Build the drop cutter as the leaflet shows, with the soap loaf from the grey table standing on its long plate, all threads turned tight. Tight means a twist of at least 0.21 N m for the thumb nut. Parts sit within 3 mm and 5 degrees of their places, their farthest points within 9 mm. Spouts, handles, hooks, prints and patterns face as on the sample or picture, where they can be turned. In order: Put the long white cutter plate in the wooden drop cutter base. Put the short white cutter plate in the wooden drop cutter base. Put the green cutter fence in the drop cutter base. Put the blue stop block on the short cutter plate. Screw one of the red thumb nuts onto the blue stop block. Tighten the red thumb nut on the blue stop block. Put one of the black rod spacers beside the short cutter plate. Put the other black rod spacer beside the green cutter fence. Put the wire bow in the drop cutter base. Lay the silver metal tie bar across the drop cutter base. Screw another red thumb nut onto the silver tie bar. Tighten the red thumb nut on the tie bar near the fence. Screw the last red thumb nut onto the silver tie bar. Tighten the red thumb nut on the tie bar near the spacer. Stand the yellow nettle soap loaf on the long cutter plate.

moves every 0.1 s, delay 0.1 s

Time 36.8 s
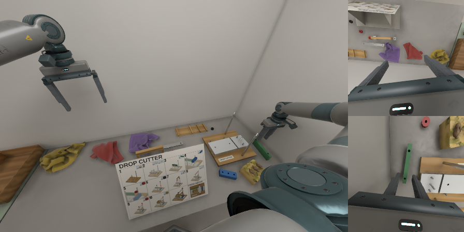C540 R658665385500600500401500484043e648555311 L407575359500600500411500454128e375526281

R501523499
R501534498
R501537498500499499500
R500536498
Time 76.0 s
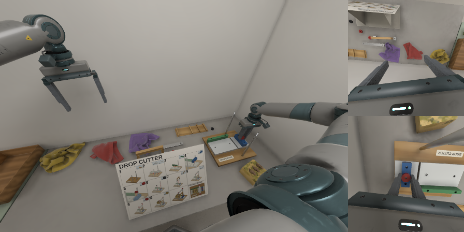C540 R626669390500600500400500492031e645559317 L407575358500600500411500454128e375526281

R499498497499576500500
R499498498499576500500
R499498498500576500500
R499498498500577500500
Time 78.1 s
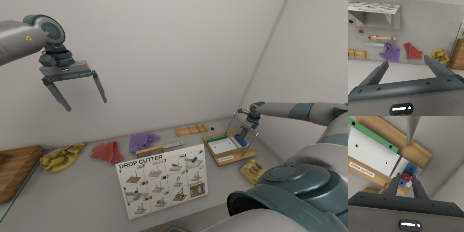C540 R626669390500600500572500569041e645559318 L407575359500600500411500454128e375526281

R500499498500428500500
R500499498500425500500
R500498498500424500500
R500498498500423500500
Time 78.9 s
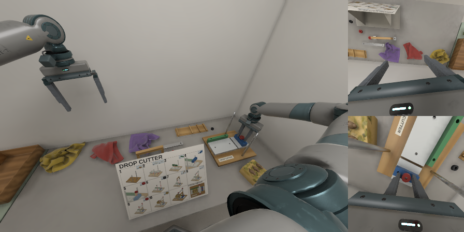C540 R626669390500600500438500579041e645559317 L407575359500600500411500454128e375526281

R500499498500423500500
R500498498500424500500
R500498499500424500500
R500498499500424500500
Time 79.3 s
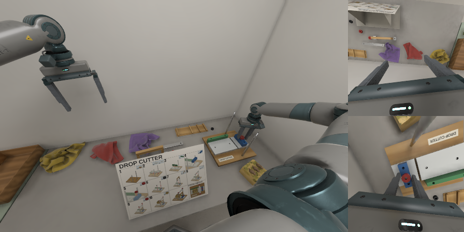C540 R626669389500600500400500508041e645559317 L407575359500600500411500454128e375526281

R500499499500423500500
R500499499500423500500
R500499499500423500500
R500498499501423500500
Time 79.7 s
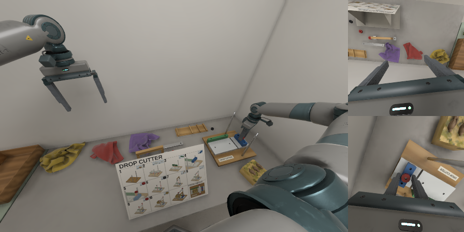C540 R626669389500600499433499426041e645559318 L407575359500600500411500454128e375526281

R500498499501423500500
R500498499501423500500
R500499499500423500500
R500499499500424500500
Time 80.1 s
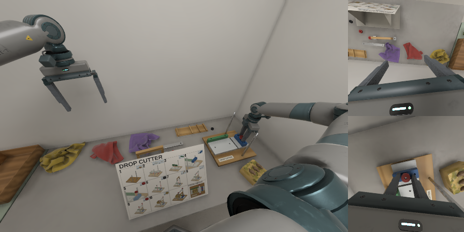C540 R626669390500600500509500400041e645559317 L407575359500600500411500454128e375526281

R499499499500424500500
R499499499500424500500
R499498499500423500500
R499498499501423500500
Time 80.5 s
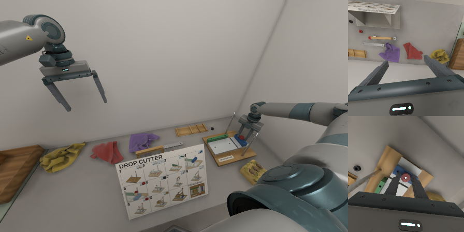C540 R626669390500600499572500431041e645559318 L407575359500600500411500454128e375526281

R499498499501427500500
R499498499500446500500
R499499499500468500500
hold
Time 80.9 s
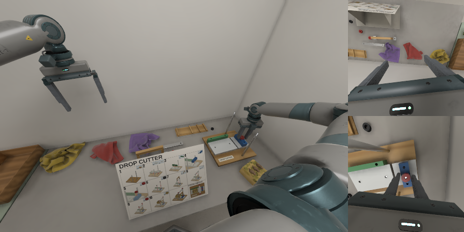C540 R626669390500600500600500505041e645559318 L407575359500600500411500454128e375526281

hold
hold
hold
R500498498500505500480
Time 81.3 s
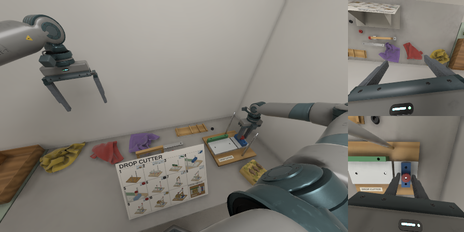C540 R626669390500600500599500513041e645559318 L407575359500600500411500454128e375526281

R500498498500513500500
R500498499500532500500
R500498498500551500500
R500498498500565500500
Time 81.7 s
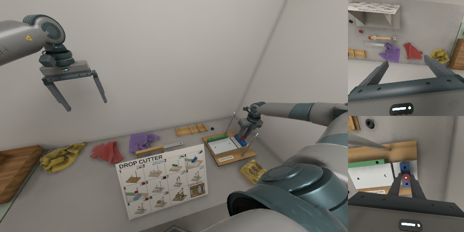C540 R626669390500600500600500494030e645559318 L407575359500600500411500454128e375526281

R500498498500572500500
R500498498500575500500
R500498498500576500500
R500498498500576500500
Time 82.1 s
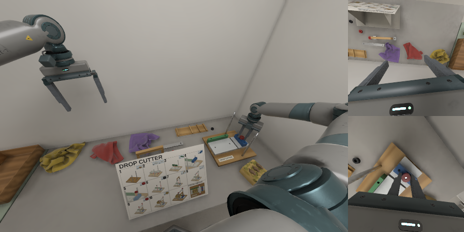C540 R626669390500600500569500427030e645559318 L407575359500600500411500454128e375526281

R500498498500576499500
R500498498500576499500
R500498498500577500500
R500498498500577500500
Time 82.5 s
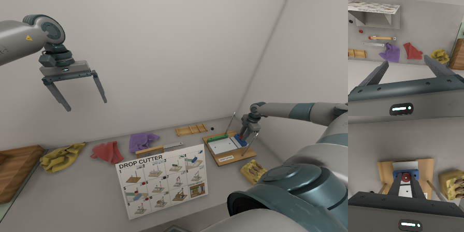C540 R626669390500600500494500400030e645559317 L407575359500600500411500454128e375526281

R500498498500577500500
R500498497500576500500
R500498497500576500500
R500498497500576500500
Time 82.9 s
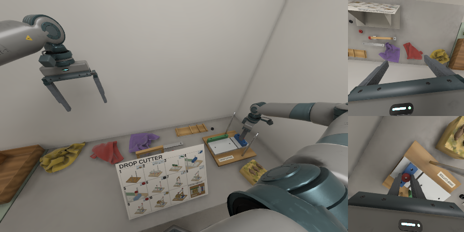C540 R626669390500600500423500436030e645559317 L407575359500600500411500454128e375526281

R499498498500576500500
R499498498500576500500
R499498498500576500500
R499498498500577500500
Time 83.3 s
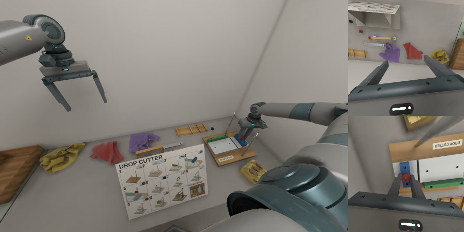C540 R626669390500600500402500522030e645559317 L407575358500600500411500454128e375526281

R499498498500577500500
R499498498500577500500
R499498498500576500500
R499498498500576500500
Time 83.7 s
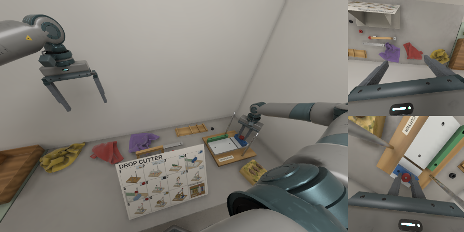C540 R626670390500600500441500581030e645559317 L407575358500600500411500454128e375526281

R499498498500576500500
R499498498500576500500
R500498499500576500500
R500498499500576500500
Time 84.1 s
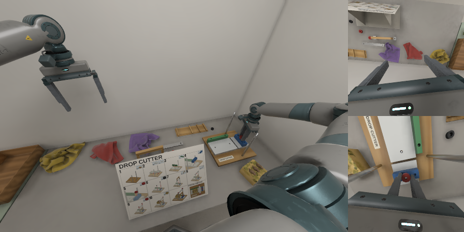C540 R626670390500600500528500596030e645559317 L407575358500600500411500454128e375526281

R500498499500573500500
R500498499500554500500
R500498498500532500500
hold
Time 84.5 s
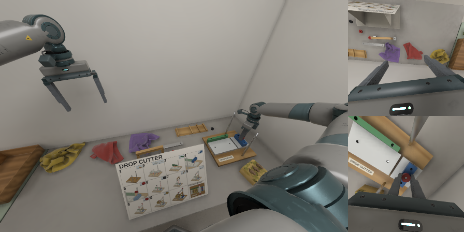C540 R626670390500600500578500563030e645559318 L407575359500600500411500454128e375526281

hold
hold
hold
R499498498500497500510
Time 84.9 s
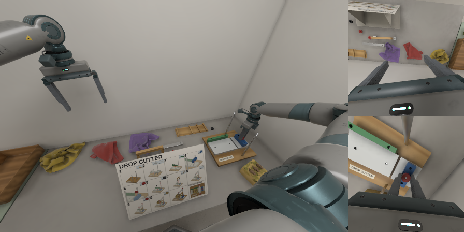C540 R626670390500600500582500557030e645559318 L407575359500600500411500454128e375526281

R499498498500491500500
R499498499500472500500
R499499499500452500500
R499499499500436500500
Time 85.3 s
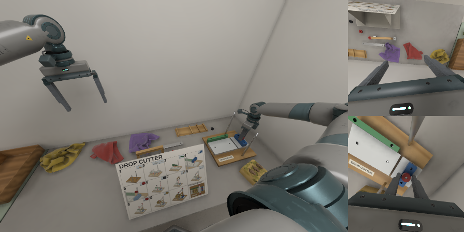C540 R626669390500600500572500569040e645559318 L407575359500600500411500454128e375526281

R500499498500428500500
R500498498500425500500
R500498498500423500500
R499498498500423500500
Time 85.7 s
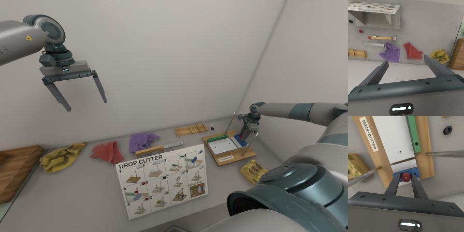C540 R626670390500600500495500600040e645559318 L407575359500600500411500454128e375526281

R499498498500423500500
R500498498500423500500
R500498498500423500500
R500499498500423500500
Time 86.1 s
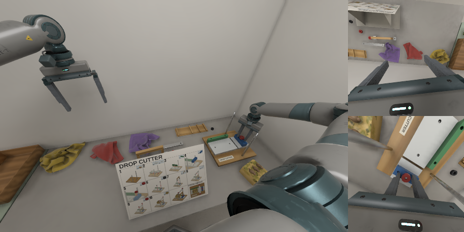C540 R626669389500600500423500564040e645559318 L407575359500600500411500454128e375526281

R500499498500424500500
R500499498500424500500
R501498499500424500500
R501498499500423500500
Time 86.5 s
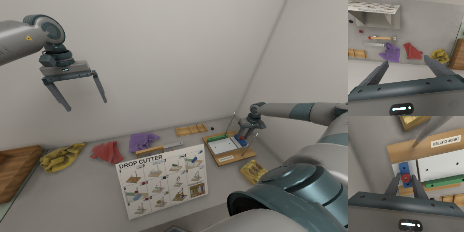C540 R626670389500600500400500498040e645559318 L407575359500600500411500454128e375526281

R501498499500423500500
R500499498500423500500
R500499499500423500500
R500499499500423500500
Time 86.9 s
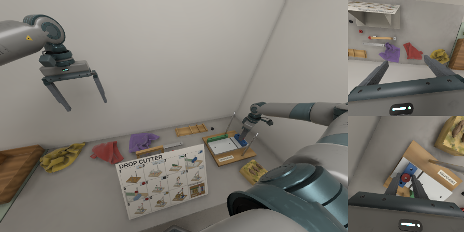C540 R626669390500600500441500419040e645559318 L407575359500600500411500454128e375526281

R500499499500423500500
R500499499501424500500
R499498499501424500500
R499498499501424500500
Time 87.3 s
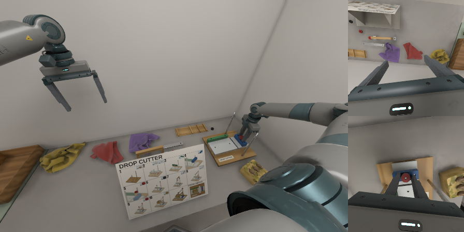C540 R627670390500600500519500402040e645559318 L407575359500600500411500454128e375526281

R499498499500423500500
R499498499500423500500
R499499499500423500500
R499499499500423500500
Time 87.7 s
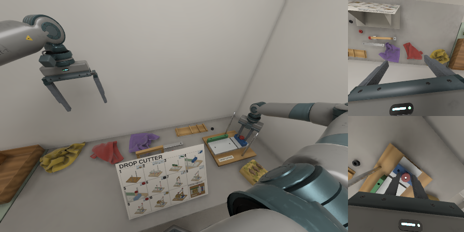C540 R626669390500600500579500438040e645559318 L407575359500600500411500454128e375526281

R499499499500427500500
R499498499500446500500
hold
hold
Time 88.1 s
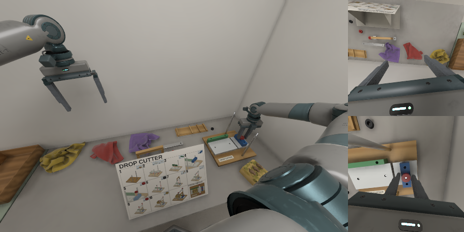C540 R626669390500600499600500505040e644560318 L407575359500600500411500454128e375526281

hold
hold
hold
R500499498501504500481
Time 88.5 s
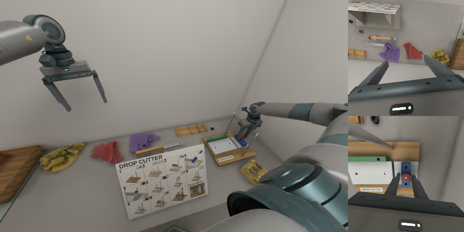C540 R626669390500600499599500512040e644560318 L407575359500600500411500454128e375526281

R500499498501512500500
R500499498500531500500
R500499498500551500500
R500499498500565500500
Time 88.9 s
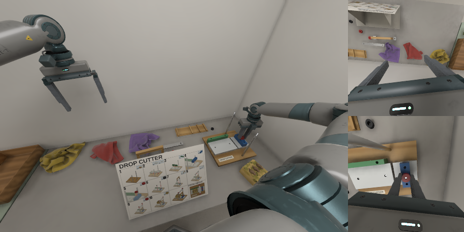C540 R626669390500600500599500487029e645559318 L407575359500600500411500454128e375526281

R500499498500572500490
R500499498500575500500
R500499498500576500500
R500499498500576500500
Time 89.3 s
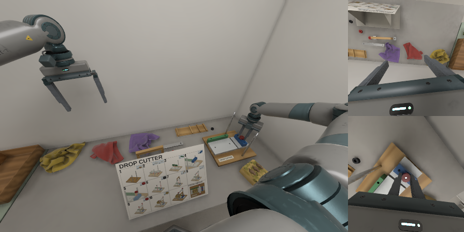C540 R626669390500600500561500421029e645559318 L407575359500600500411500454128e375526281

R500499498500576500500
R500499498500576500500
R500499498500576500500
R500499498500576500500
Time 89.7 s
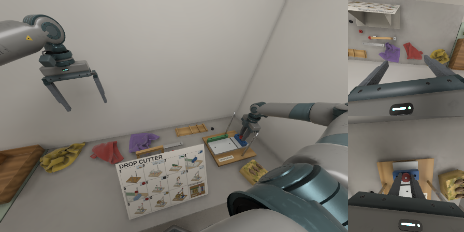C540 R626670390500600500494500400029e645559318 L407575359500600500411500454128e375526281

R500499498500576500500
R500499498500577500500
R500499498500577500500
R499499498500577500500
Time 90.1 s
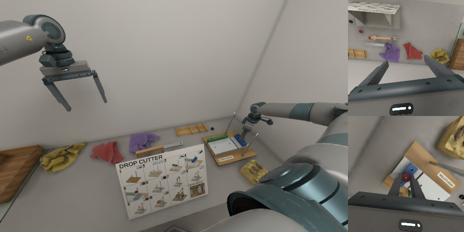C540 R626670390500600500417500444029e645559318 L407575359500600500411500454128e375526281

R499499498500576500500
R499499498500576500500
R499499498500576500500
R499499498500576500500
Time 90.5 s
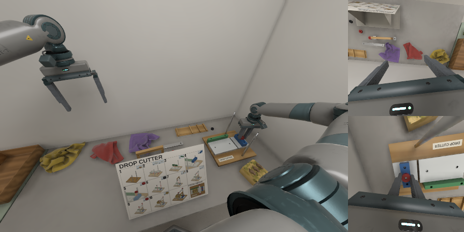C540 R626670390500600500401500512029e645559318 L407575359500600500411500454128e375526281

R499499498500576500500
R499499498500576500500
R499499498500576500500
R500499498500576500500
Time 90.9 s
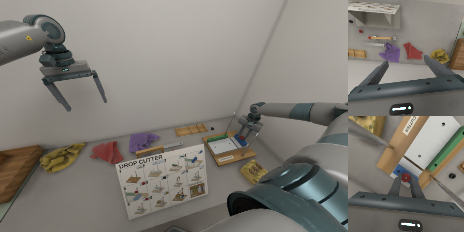C540 R626670390500600500449500586029e645559318 L407575359500600500411500454128e375526281

R500499498500576500500
R500499499500577500500
R500499499500577500500
R500499499500576500500
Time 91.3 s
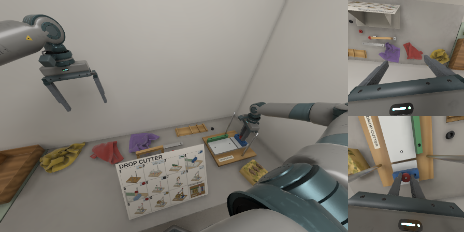C540 R626670390500600500517500598029e645559318 L407575359500600500411500454128e375526281

R500499499500572500500
R500499499500554500500
hold
hold
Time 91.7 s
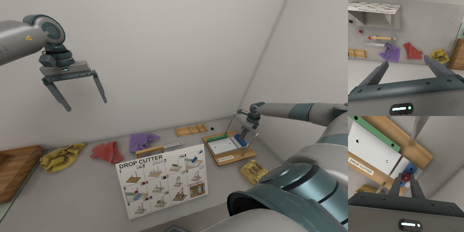C540 R626670390500600500577500563029e645560318 L407575359500600500411500454128e375526281

hold
hold
hold
R500499498500497500511
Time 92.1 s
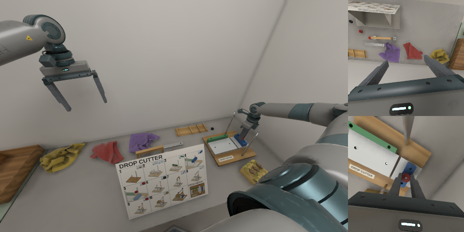C540 R626670390500600500581500558029e645560318 L407575359500600500411500454128e375526281

R500499498500491500500
R500499498500474500500
R499498498500455500500
R499498498500440500500
